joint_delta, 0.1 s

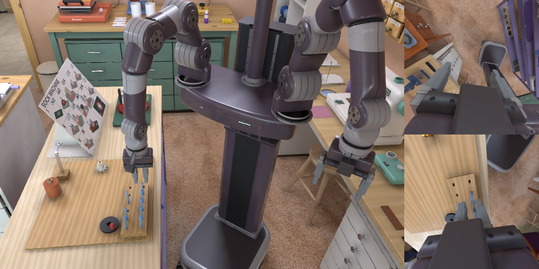R joints 1 27 55 88 -1 9 142, 375 -196 934, 0 0 -100, -61 79 0, 24. L joints 43 10 9 127 0 33 -43, 273 389 1153, 0 0 -100, 0 -100 0, 94. Torso joints 868. Base. Camera 924 372 1738, -68 -40 -62, -53 85 3

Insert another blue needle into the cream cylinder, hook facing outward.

R500510503493498494499500 B500500500
